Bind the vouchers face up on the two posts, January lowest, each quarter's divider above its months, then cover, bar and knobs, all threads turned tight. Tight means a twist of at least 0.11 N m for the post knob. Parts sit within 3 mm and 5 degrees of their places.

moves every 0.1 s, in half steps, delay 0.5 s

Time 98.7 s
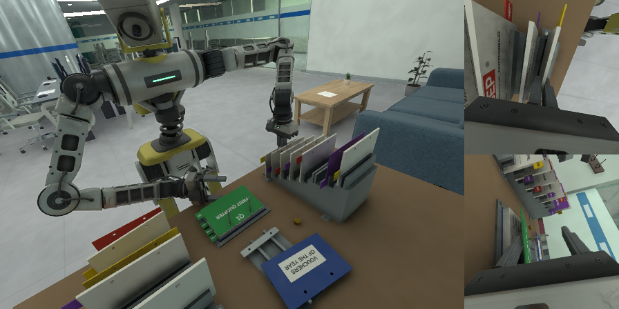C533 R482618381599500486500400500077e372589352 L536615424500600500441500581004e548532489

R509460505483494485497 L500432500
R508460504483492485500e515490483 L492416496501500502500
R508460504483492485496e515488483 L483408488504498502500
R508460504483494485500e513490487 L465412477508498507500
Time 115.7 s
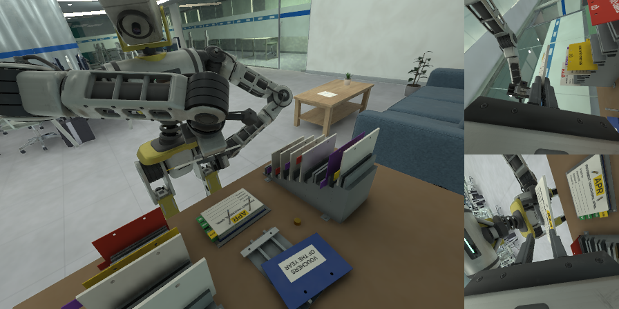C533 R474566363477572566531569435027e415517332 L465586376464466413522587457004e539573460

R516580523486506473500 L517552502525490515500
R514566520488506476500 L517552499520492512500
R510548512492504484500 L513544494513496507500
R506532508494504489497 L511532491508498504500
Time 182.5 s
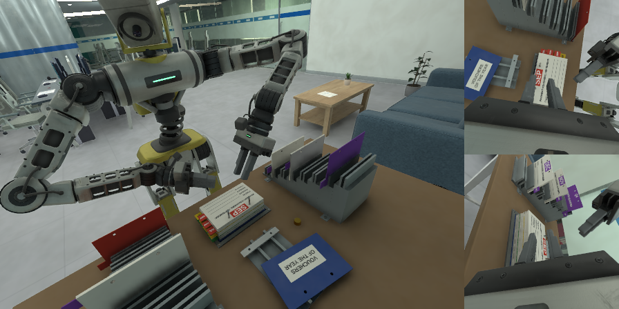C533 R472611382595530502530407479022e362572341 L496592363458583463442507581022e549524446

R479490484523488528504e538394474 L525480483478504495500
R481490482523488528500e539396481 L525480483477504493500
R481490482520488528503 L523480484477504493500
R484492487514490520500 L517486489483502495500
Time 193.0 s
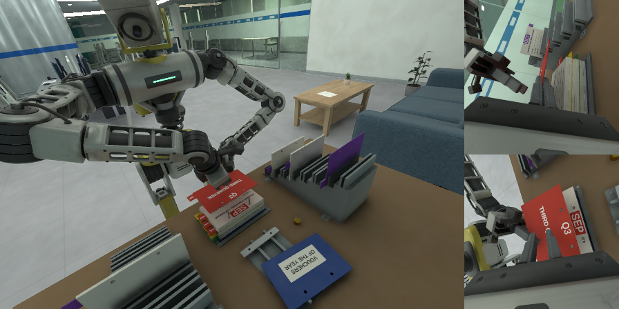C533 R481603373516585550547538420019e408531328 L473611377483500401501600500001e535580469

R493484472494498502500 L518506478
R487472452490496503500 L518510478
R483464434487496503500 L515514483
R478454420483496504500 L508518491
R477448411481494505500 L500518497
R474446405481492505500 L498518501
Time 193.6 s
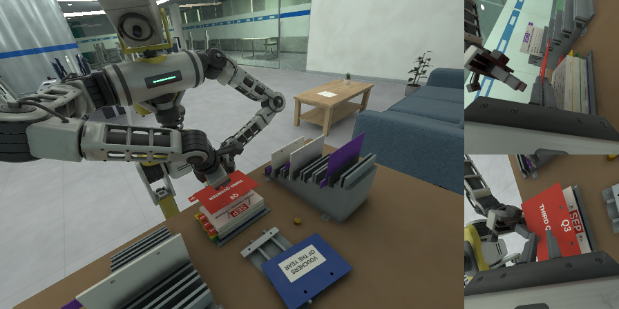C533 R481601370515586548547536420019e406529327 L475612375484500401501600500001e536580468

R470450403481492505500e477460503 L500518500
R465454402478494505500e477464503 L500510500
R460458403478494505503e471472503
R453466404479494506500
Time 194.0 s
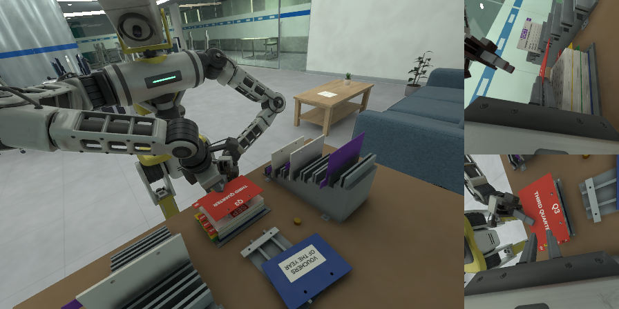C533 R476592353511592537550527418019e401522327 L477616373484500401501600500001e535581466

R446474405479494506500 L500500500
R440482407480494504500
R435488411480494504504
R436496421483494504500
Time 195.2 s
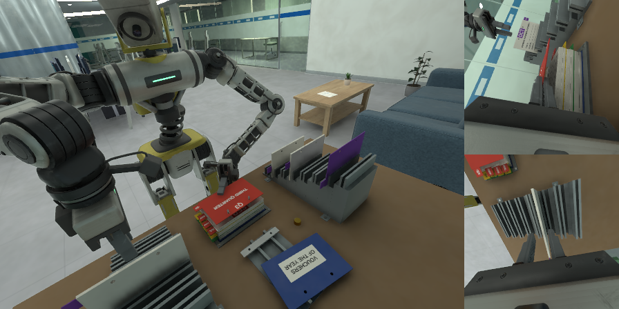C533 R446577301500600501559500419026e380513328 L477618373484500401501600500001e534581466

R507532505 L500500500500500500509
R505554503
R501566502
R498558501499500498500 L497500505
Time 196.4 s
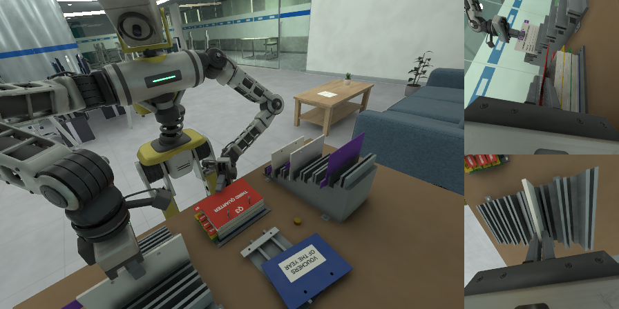C533 R446593301500600499559500419004e381519326 L474618377484500401501600500013e533582468

R500466500 L491458492480508488504
R500444500e498470507 L492458493481508490500
R501424502 L495460494481508490504
R512410511504502502500 L492460493480506488500
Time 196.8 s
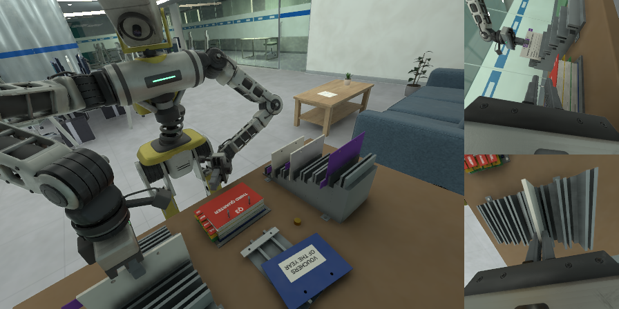C533 R446592301500600499559499419004e381519326 L470613380481493402505600492019e534582469

R523406525509502505500 L492460493480506488504
R542420548515504509500 L492460493481508490500
R554440570522506511500 L493460495481508490503
R558458584527508514500 L493460495481506490500
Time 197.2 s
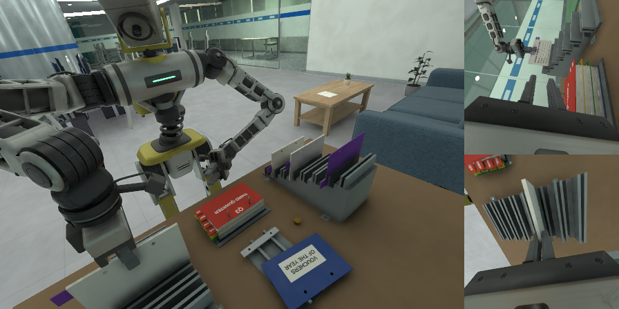C533 R446580301500600499559499419004e380514328 L468603379474481405513596477027e535580467

R555468590531508516500 L492460493480506488504
R546480589532508518500e571498512 L492460493480508488500e511484478
R541488588532510518500e563504511 L493460495480508488504
R535494585532510518500e554512510 L493462495481506490500
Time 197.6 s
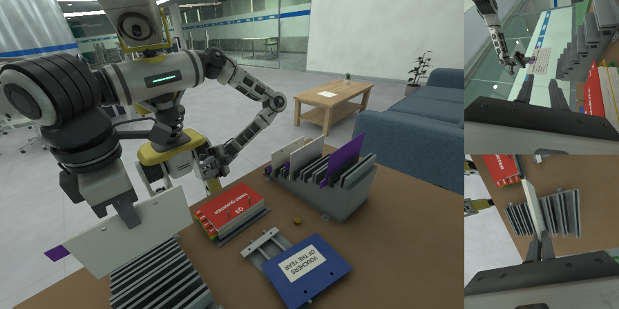C533 R455563311495599511556512418004e389507329 L466595377467470411520590462034e537578464

R532498584534510516500e552520507 L494460492483506488494
R531500583534510516500e545524507 L499458486485506491500
R530500581532510518500e542526507 L502458480489504493492
R525506578527508514500e532524505 L505464478493502495500
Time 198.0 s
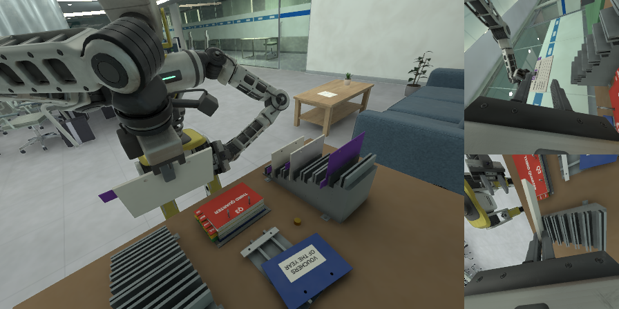C533 R465558331483592534547538420004e405507332 L465586376459460418525582448042e539575460

R515514570522506511500 L506472479496502498496
R505518550515504506500 L505482483
R497518531 L504488489
R496510514 L503494495
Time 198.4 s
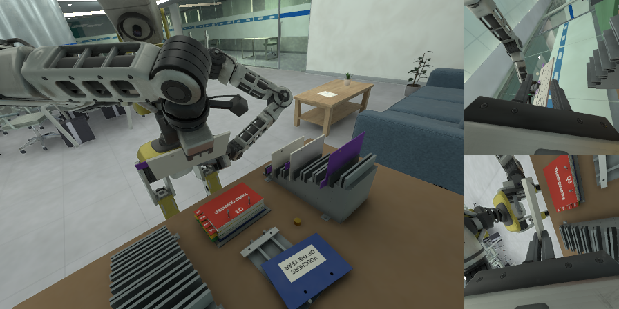C533 R472558349476578558534563430004e415512333 L464577373453454424528573438028e541572457

R498504504
hold
L500500500500500500476
hold
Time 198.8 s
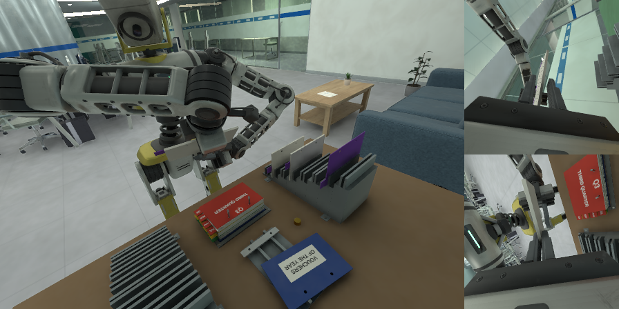C533 R474561361474570567529572437004e417515333 L466572369452453426528572437024e541570455

hold
hold
R500500500500500500526
hold
hold
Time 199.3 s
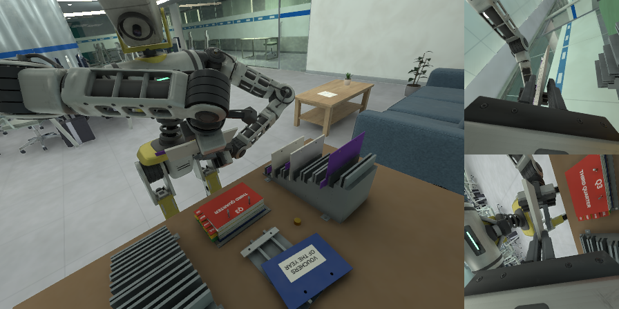C533 R474562361474570567529572436004e417516333 L466572369452453426528572437007e542570455

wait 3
L498502501
L496510508501498502500
L495520517507498505500
L495536525513496507500
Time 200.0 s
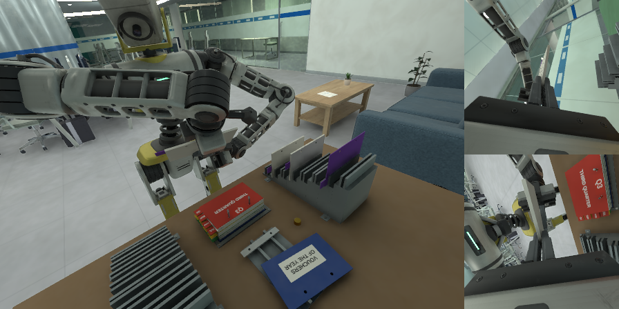C533 R474562361474570567529572436024e417516333 L466572369452453426528572437004e542570455

R501502502 L494548531519492510500
R503512503497500497500 L500552526523490515500
R505526506497502493497 L508552516527490517500
R507544512494504487500 L512550508529490517500e495510522
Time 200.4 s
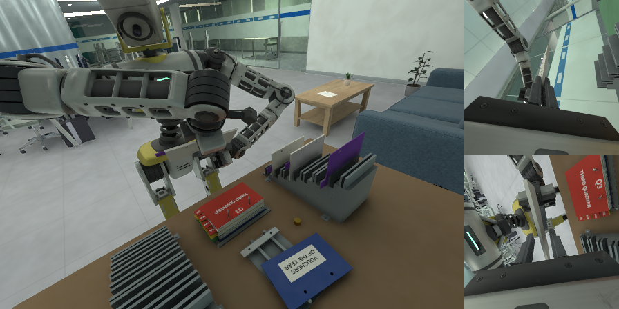C533 R474562361474570567529572436030e417516333 L465573370453454425528573438004e541571456

R511560517489504480500 L513548507529490517500
R515576521487506474500 L515546506529490517500
R517590527486506470495e477520488 L515546506531490519500
R517594527486506470500e478522489 L513548507531490519500
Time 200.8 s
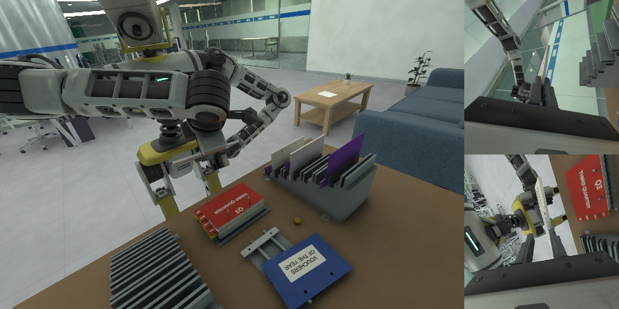C533 R474563362475571566530570435030e416516332 L465584376462462416524584452004e538576463

R519590526486508470500e485524491 L513552507529490517500
R516580523486508473500 L517554502524490514500
R512566518490506478500 L516552497520492512500
R510548512492504484500 L513542494515496509500
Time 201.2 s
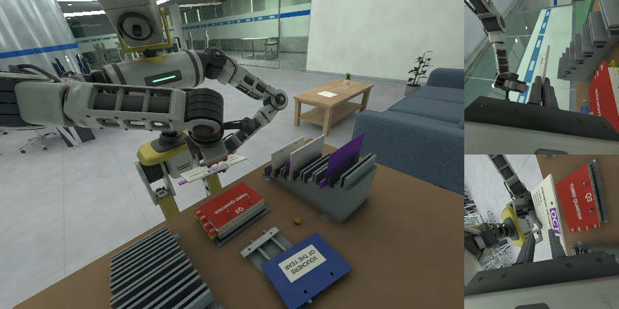C533 R477578366490579561538560429022e412520330 L468594378473478406514596474004e537578468

R508532509494502489497 L511530491507498505500
R504516505498502494500 L506516495
R501504502 L502504499
R500498500500500500500
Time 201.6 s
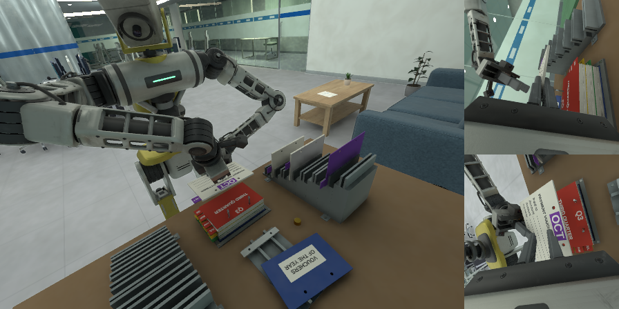C533 R480597372509585552545543422022e409526328 L471606378482495402503600495004e535580470

hold
R500500500
hold
hold
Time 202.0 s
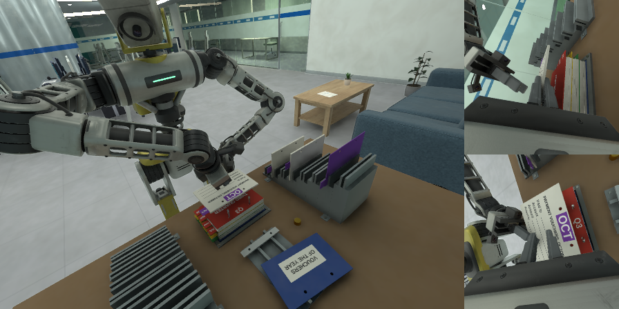C533 R482603373517585549547537420019e409527328 L473612377483500401499600500004e535580470

L507502487
L515504475
L517508476e503496482
L511514486
L504516492
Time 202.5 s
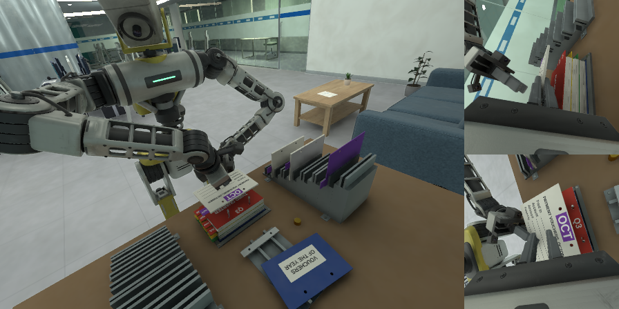C533 R482603373516586549547537420019e409527328 L473612377483500401499600500004e535580470

L500518497
L500520500
L501518502
L500510500
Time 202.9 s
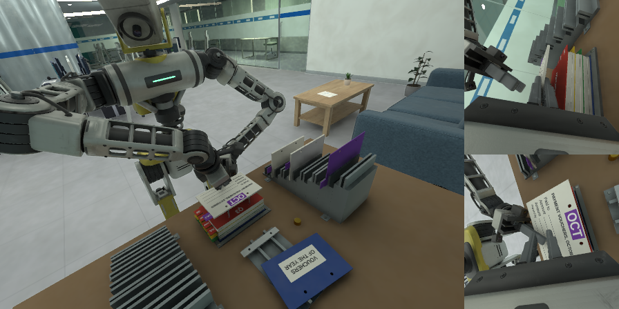C533 R482603373516586549547537420019e409527328 L476614373483499401500600500004e535580467

hold
L500500500
hold
L500500500500498500510
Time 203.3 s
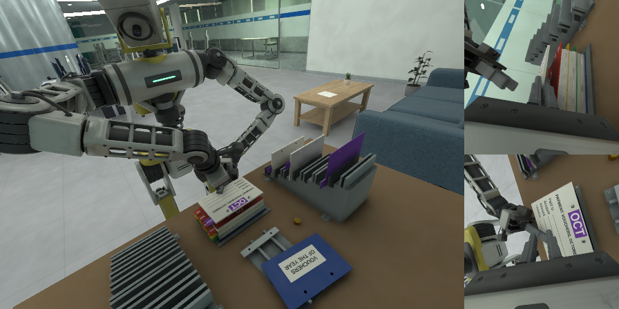C533 R482603373516586549547537420019e409527328 L476618372483499401499600500004e534581466

R501498494497498497500 L500498500500498500505
R502496490495498494500 L500498500
R503494485492496491500 L500496500500500500504
R504492479491492486503 L498496501
R506490472488490482500 L492496512
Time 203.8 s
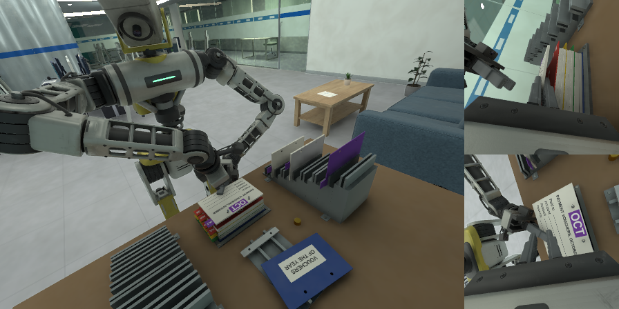C533 R482603374516586549547537420019e409527328 L476618372483500401500600500005e534582466

R509488467485490479500 L482498525
R508486465484490477500 L473496543504502502500
R508484465484490477500 L470490552508504504500
R509484464484488477500 L490482539516508510500e521470526
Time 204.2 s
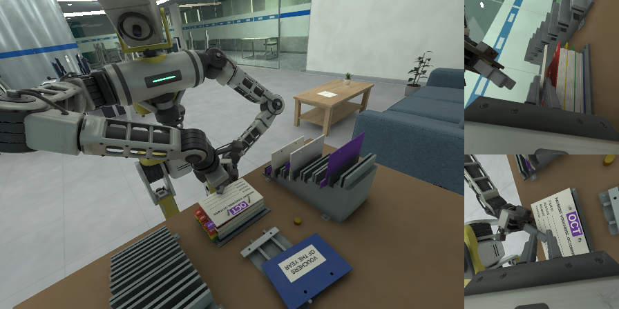C533 R482602371520587546551531420019e407526328 L476617372484500401499600500013e534582466

R509486464484488477500 L516476520525512515503e539446523
R508486462483490475500 L530472509529514517500
R507484464483488475503 L532472505531514519506
R508482465484488477500 L537472498531514519500
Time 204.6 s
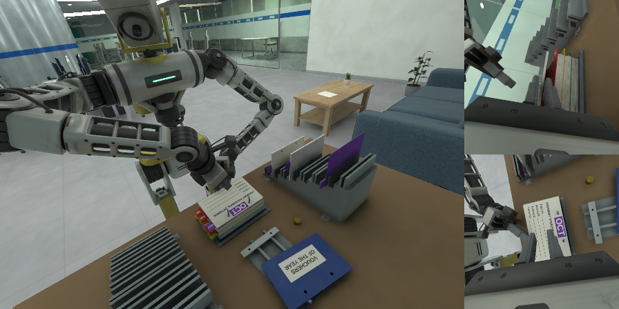C533 R484599364531587538561513422022e401524327 L472616379483502401499600502013e534582471

R509484464484488477500 L542474492531514519506
R509486464484490477500 L547476485531512519500
R508486465484490477500 L549476484531512519505
R506484467484488477500 L547476485529512517500
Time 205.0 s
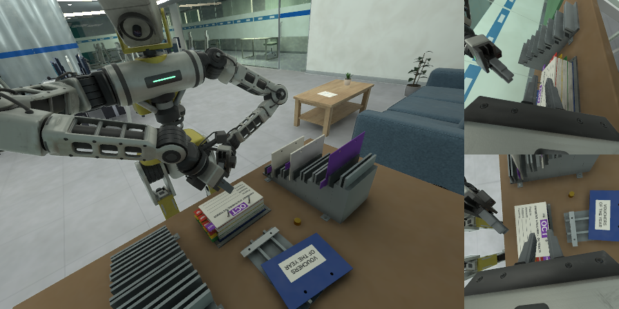C533 R486596356544585530568491427024e394524326 L475611384474518405488597522019e542568477

R508484468484490477500e474504500 L546474486530510514503
R508484468486490480500 L546474486529508513500
R506486472488490482500 L544474488529504510500
R506488472488492482503 L542474489529502507500
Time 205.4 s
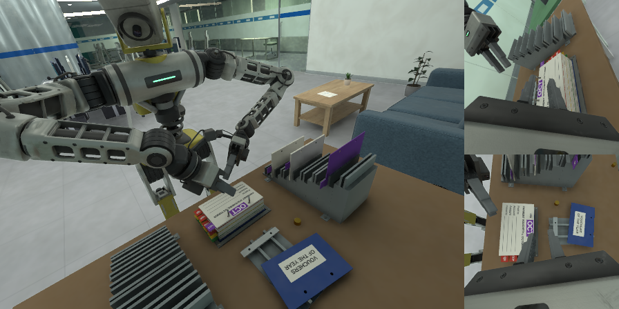C533 R488592348556579524571470436025e388526325 L485605382461535415478586545030e548553479

R507484471485490479500 L548470489532498505500e500416472
R508482468484488477500 L552466491535496502500e494416474
R509480467483488475500 L550466495536492497500e487414472
R508482465484490477500 L544466497535488492495e483418475
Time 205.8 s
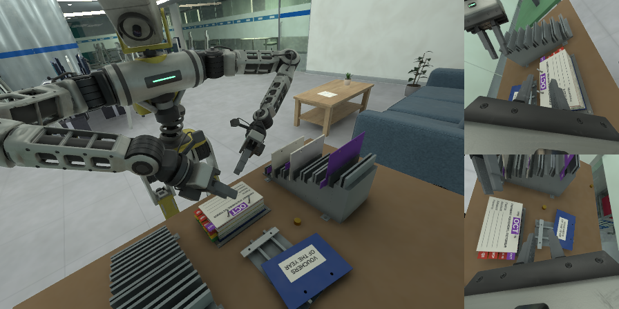C533 R489589341566572521569452446025e383528325 L495600379450547427473571565033e552536473

R506482467484490477500 L541468503534484488500e481430482
R506482469485490479500 L542472507531482485496e481444490
R505486475488490482500 L546476512530482483500e485458497
R504490479489492486500 L551482518530482483500e487468500
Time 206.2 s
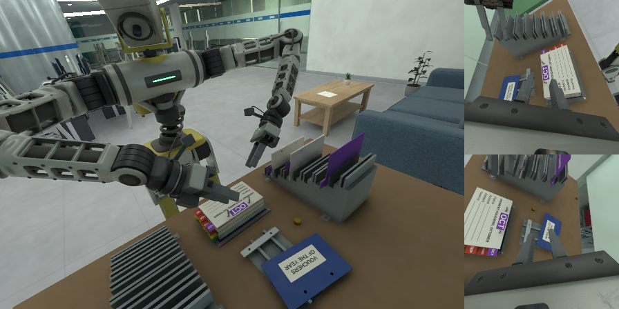C533 R491585334576562519564435458028e379534325 L505593377450563440470552580033e550517467

R503492485491496489500 L557486526530482483500e488476502
R501494492494498492500 L562492532530482483500e493482503
L567496538531482485500e497490505
L572500544531482485500e499500506
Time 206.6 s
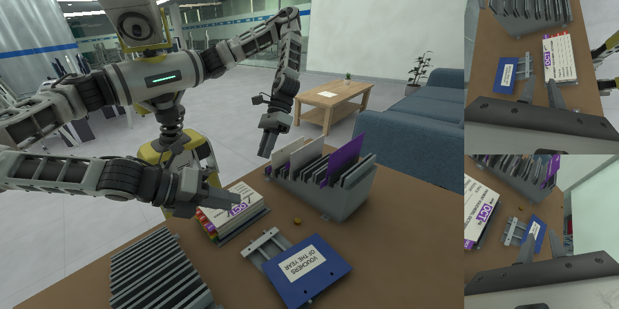C533 R492581327584551519555421471028e375541326 L515587379463580453464534587025e546505465

L577504548530484483500e506514511
L579504549529486484500e511526514
L573508549526486487500e512530511
L562510542521488488500e510528510
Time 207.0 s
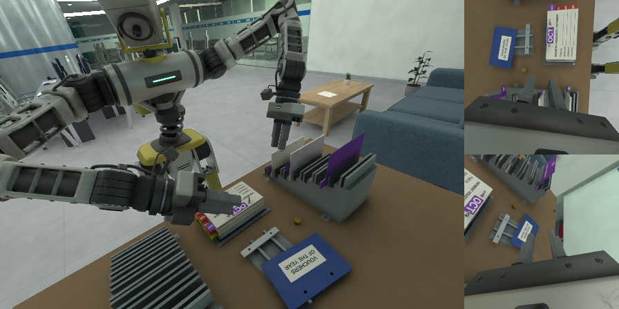C533 R493580324587546519549416477028e375544327 L528584385480593469455519587025e545501466

L546508532517490489500e509526508
L530504522512494493500e507520505
L514502511
hold
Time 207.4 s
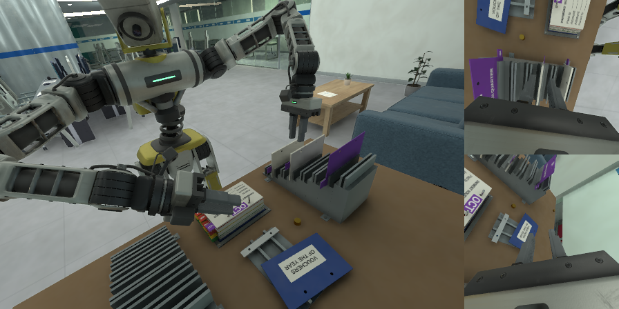C533 R493580324587546518549416477028e375544327 L545585395493599489446505584025e547506469

hold
hold
R501500504500500497500 L499516498e504512499
R500500510498498494503 L500534500e509528498
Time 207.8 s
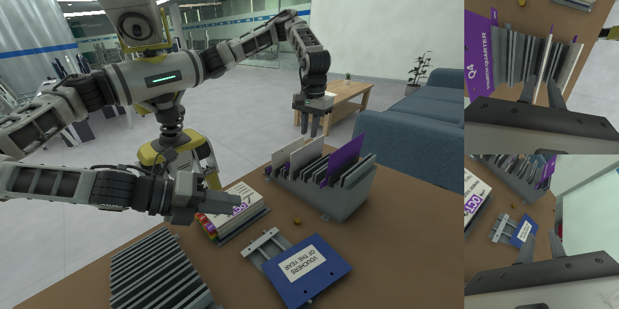C533 R493580324587546518549416477028e375544327 L554586402500600500441500581025e548510470

R500500518494498492500 L502554499500498500500e512542498
R499500524491500489500 L502564499e512550496
R498500530490500485500 L500556500e509542498
R497500538488500482500 L500540500498500501475e506532501
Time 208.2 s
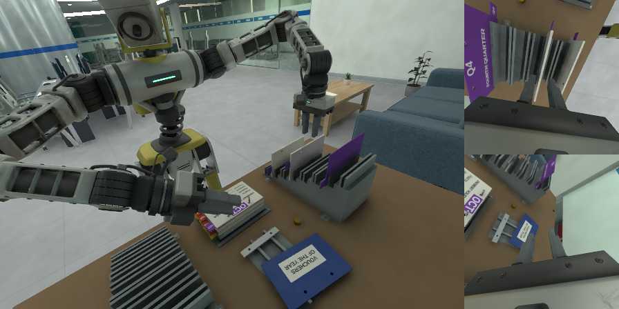C533 R493580325587545519549416477028e374544327 L554587402500600500441500581025e549511470

R497498544485500479500 Le503518503
R497500547485498479503
R498500545485498479500
R497498547485498479500
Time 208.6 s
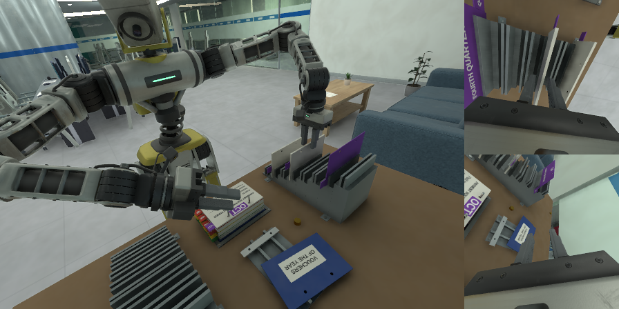C533 R492580330591539517542411483031e372546328 L554600402500600501441500580025e551520469

R495498548484498477500 L500496500
R497498547484500477500 L500490500
R497498547487500477500 L500480500
R496498549485498479503 L500468500
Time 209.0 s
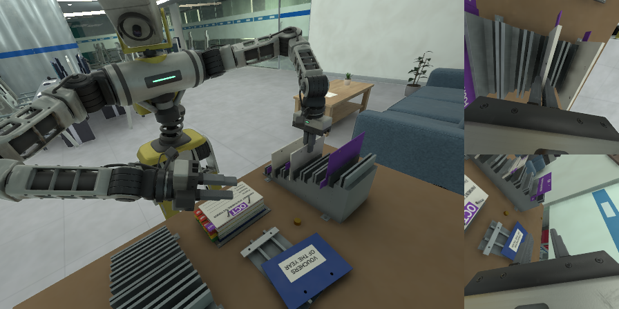C533 R492580339596525514526404494034e369548329 L554602402499600500441500580004e551523470

R495498548485498479500 L499444498
R495498548485498479503 L496424498
R495498548484498477500 L485410491504500502500
R495498548484500477500 L471406483507498505500
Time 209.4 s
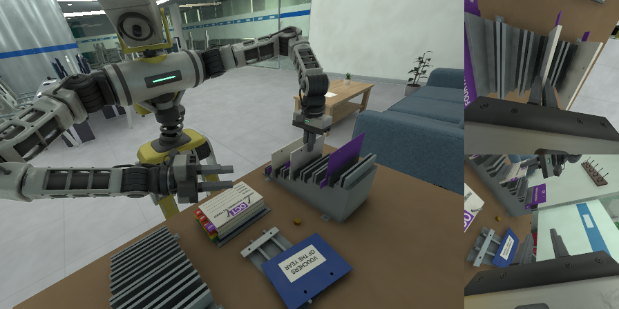C533 R491579350599510512509401505034e369551330 L554600402499600500441500580004e551522470

R495500548487500477500 L445420467512496511500
R493500549487498477503 L423438457517494517500
R494498546485498479500 L413450453522492521500
R494498546485500479500 L410458452525490524500e481472410
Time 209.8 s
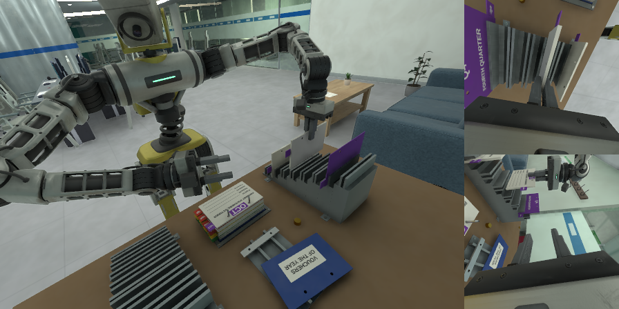C533 R490579360599495513492402517039e371558331 L553584401499600501441499580004e550518472

R493500549484498477500 L413466457526490525500e478482412
R493500549484498477500 L417472462526490525500e477494418
R493500549485500479500 L421478463524490527500e475500425
R493498549485500479500 L423480465526490528500
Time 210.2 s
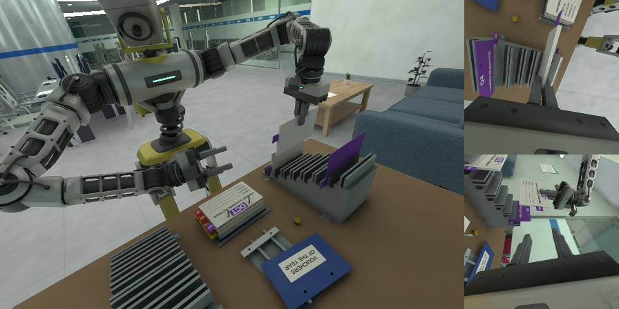C533 R488578371597479515476407528042e374566334 L538569392487598513438482577004e548511457

R497496544486498480500 L427480467527490527500
R502490534488498482487 L428482468526492525500
R511480517490500488500 L430490474522492521500
R518472500494500492482e522492492 L436500485518492519500
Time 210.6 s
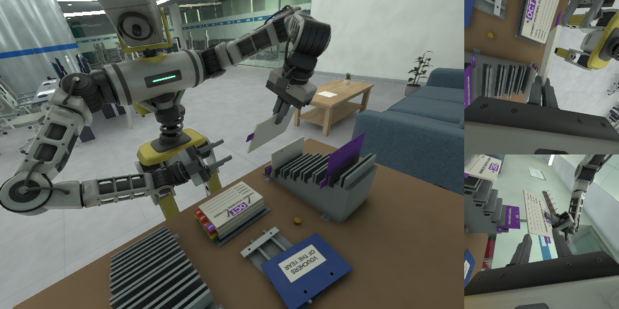C533 R487578382592465519460417538042e378572337 L519563383467590530439456566004e543508439

R518476493 L455510498510494512500
R514486491 L472516507504498505500
R506492495 L486512509
hold
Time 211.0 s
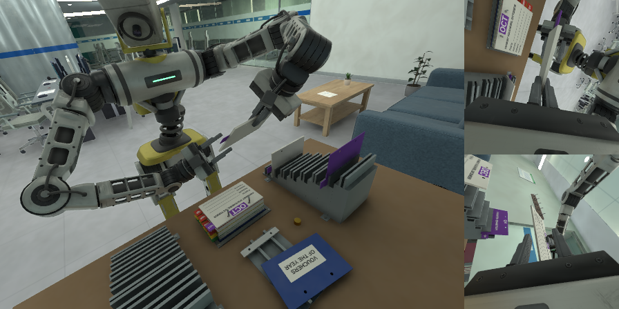C533 R488576389586455523450427545042e383576339 L503559377449575543445433551004e537512425

hold
R500500500500500500476
hold
hold
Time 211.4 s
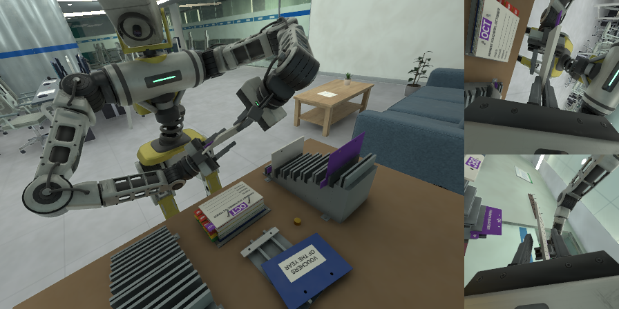C533 R490572388585454524448428546024e386575338 L496562377444569545448428546004e537515423

hold
L500500500500500500526
hold
hold
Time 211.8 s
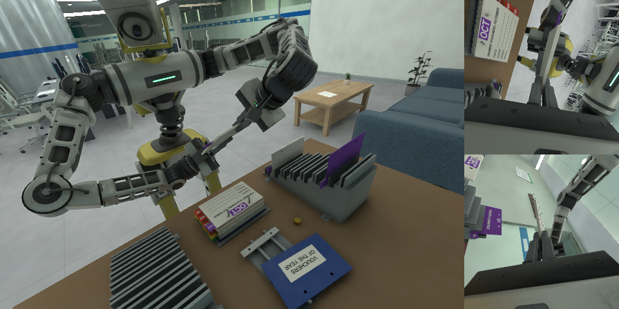C533 R490572388585454524448428546004e386575338 L496562377444569545448428546004e537515423

hold
R500500500
R494510505501500502500
R485522510505502503500
R476536515510504510500
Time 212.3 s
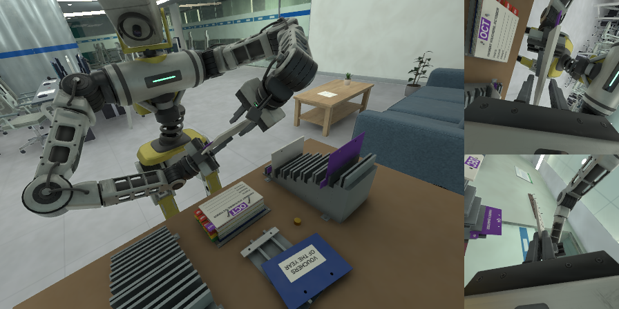C533 R490572388586454524448428546004e386575338 L496562377444569545448428546030e537515423

R473546514517506515500 L499502498
R477550506522510518500 L496512498496500498500
R483550495525510521500 L490526498492498499497
R487550490525510524500 L485544497485496497500
R488550489525510524500e480510514 L481560495479496496500e515508519
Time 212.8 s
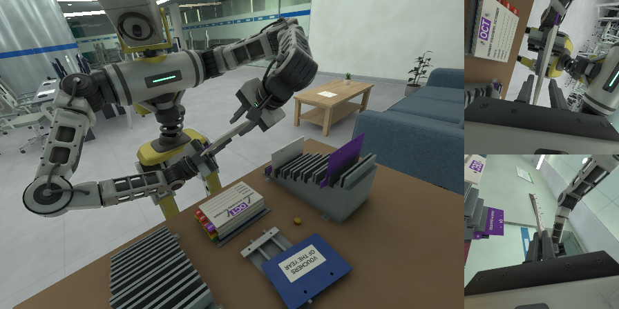C533 R488575389587455521451425544004e383577340 L496562377444569545448428546030e537515423

R490548490526510523500 L475578495473494496500e518516522
R491548489526510523500 L472590491468492495495e520522525
R490548488526512523500 L470594491465494495500
R490550488525512521500 L470590491466494496500
